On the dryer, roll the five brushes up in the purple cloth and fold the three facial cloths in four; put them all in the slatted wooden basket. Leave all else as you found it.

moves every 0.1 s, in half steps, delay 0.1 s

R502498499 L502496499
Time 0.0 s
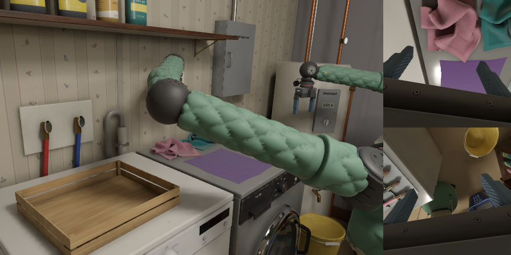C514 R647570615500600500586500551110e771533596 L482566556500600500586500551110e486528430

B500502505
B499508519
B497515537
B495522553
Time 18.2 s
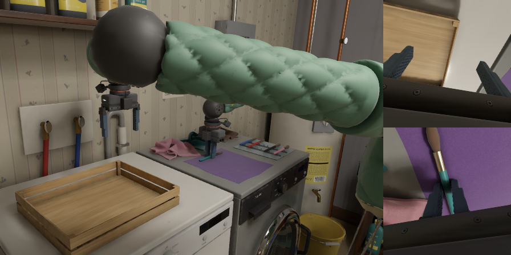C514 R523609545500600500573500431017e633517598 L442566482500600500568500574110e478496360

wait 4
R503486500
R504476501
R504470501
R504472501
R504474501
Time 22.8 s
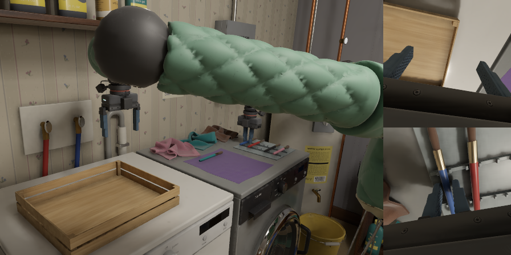C514 R574606594500600500574500432019e695515611 L442566482500600500568500574110e478496360

hold
R501498499500500500497
hold
R501498499500500500497
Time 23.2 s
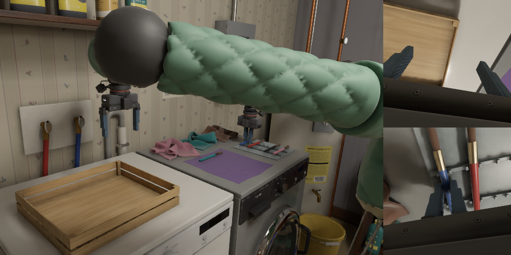C514 R574606594500600500574500432013e695515611 L442566482500600500568500574110e478496360

R503496500
R503494500500500500497
R503484500
R501472499
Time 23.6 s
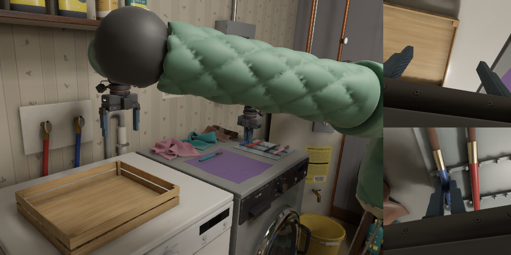C514 R574606594500600500574500432011e695514611 L442566482500600500568500574110e478496360

R501468499
R501470499
R501476499
R498478496
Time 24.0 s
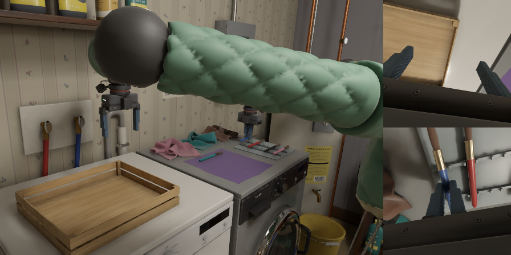C514 R574600594500600500574500432011e696512611 L442566482500600500568500574110e478496360

R491484486
R481486474
R465488456499502501500
R449488438e426498499
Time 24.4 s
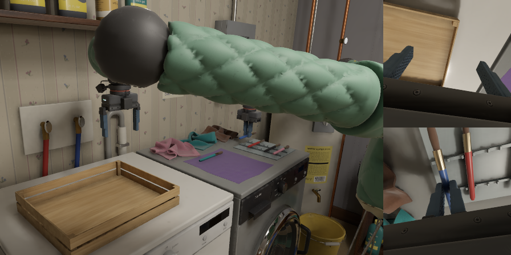C514 R571598591500600500574500432011e691512611 L442566482500600500568500574110e478496360

R438490425e405494496
R434492418e399496493
R435494420e402504490
R440496424e403502486
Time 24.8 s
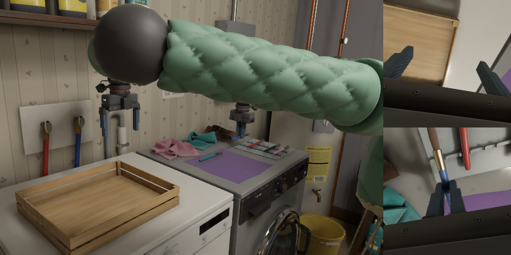C514 R558596575500600500573500432011e674510609 L442566482500600500568500574110e478496360

R440498424e405508484
R438500423e400510480
R437504421500502500500e400514477
R434510418e393514471
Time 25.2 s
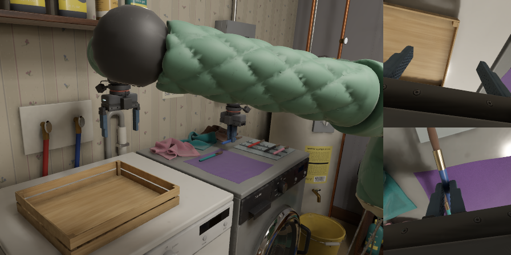C514 R545596560500600500573500432011e656510606 L442566482500600500568500574110e478496360

R437514421
R444514431
R457514446
R473514464
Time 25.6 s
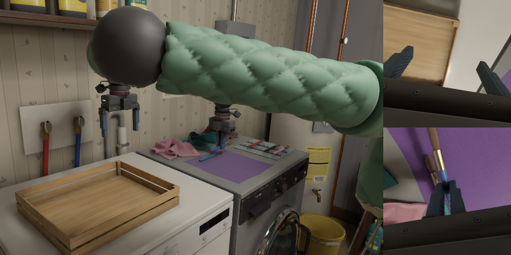C514 R532600544501600500572499431011e640512600 L442566482500600500568500574110e478496360

R485516481
R494518492
R500520497
R503520497
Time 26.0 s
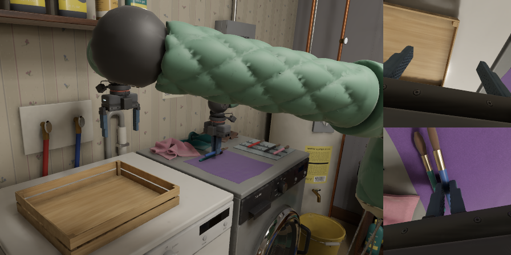C514 R528604541500600500572500431011e636515599 L442566482500600500568500574110e478496360

R501516499
R500514497
R501510499
R503506500
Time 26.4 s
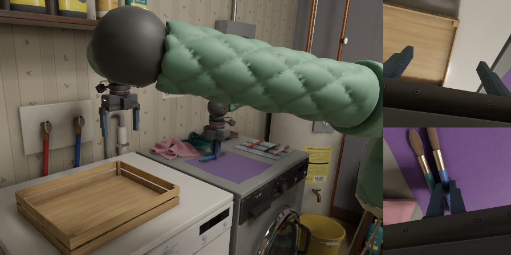C514 R528608540500600500573500431011e635517599 L442566482500600500568500574110e478496360

R501502501
R503502500
hold
hold
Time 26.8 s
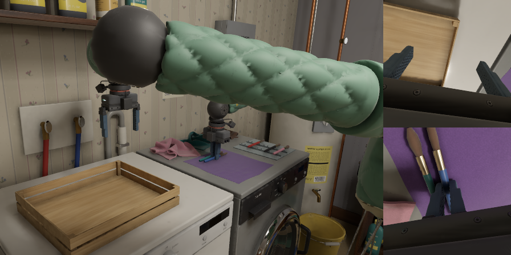C514 R528609540500600500572500431011e635518599 L442566482500600500568500574110e478496360

hold
R503496500501500501506
hold
hold
hold
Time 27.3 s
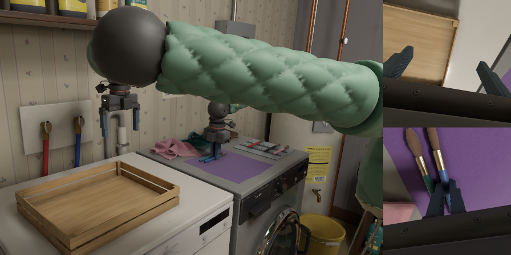C514 R528609540500600500573500431011e635517599 L442566482500600500568500574110e478496360

hold
hold
hold
hold
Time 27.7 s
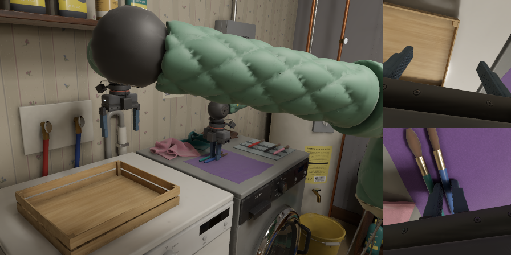C514 R528609540500600500572500431017e635517599 L442566482500600500568500574110e478496360

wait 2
R503486500e489498495
R503476500e493488496
R503470500e493490496
R504474501
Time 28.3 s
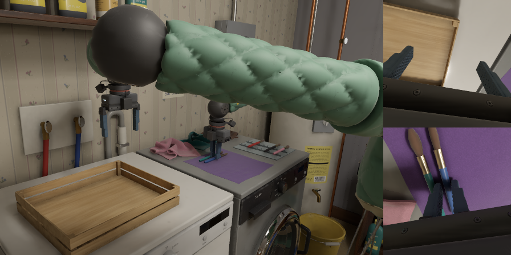C514 R528606540500600500572501431017e635515599 L442566482500600500568500574110e479497360

R503470503
R506478503
R514480505
R526482511500500500505
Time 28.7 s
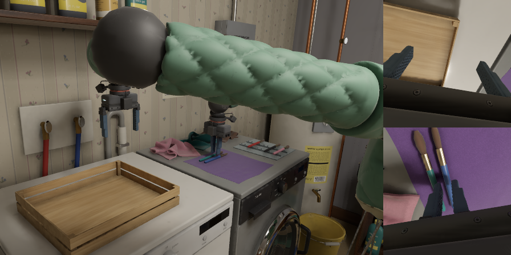C514 R529602541500600500572501431017e637513599 L442566482500600500568500574110e479496360

R543482519
R560482527500500500509
R576482533
R583484537499500499503e571496523
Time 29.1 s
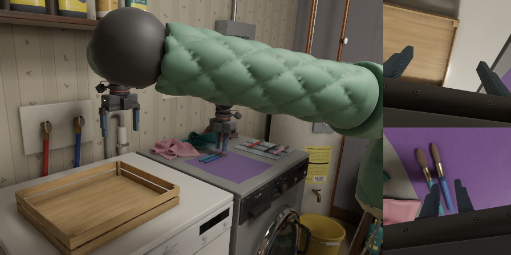C514 R538598545499600500573501431026e649511604 L442566482500600500568500574110e479496360

R589486540e580494523
R590488538500500500500e583498520
R587494536e583502517
R582494536
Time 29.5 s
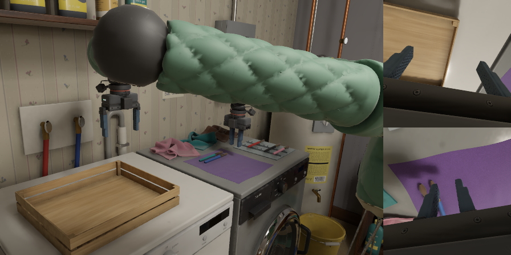C514 R556596553500600500573500431029e668509608 L442566482500600500568500574110e478496360

R577496535
R580498534
R583500534
R587502536500498500500e585508503
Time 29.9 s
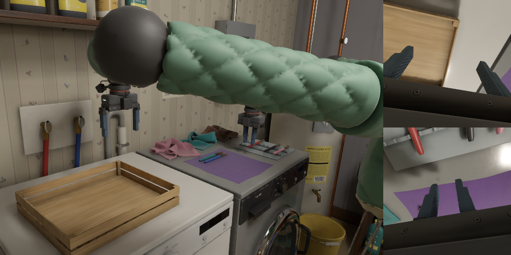C514 R572596560500600500573500431029e687510610 L442566482500600500568500574110e478496360

R587504536e583506499
R583504534
R574508532
R564506528
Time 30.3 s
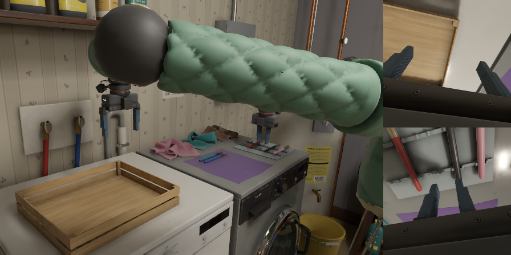C514 R589597567499600500573501432029e706511610 L442566482500600500568500574110e478496360

R549506521
R536508515
R519510509
R509514505
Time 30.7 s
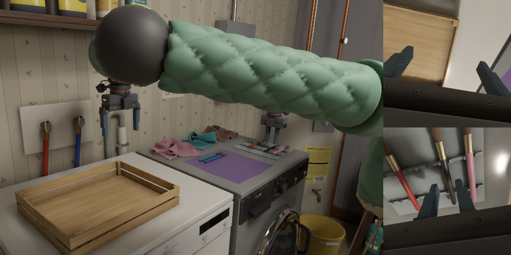C514 R598599571499600500573501432029e715513608 L442566482500600500568500574110e478496360

R504516501
R503520500
R503524500e483506503
R503524500
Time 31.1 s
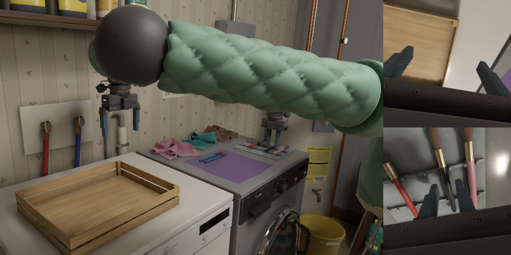C514 R598603572500600500573500432029e715515609 L442566482500600500568500574110e478496360

R503514500
hold
hold
hold
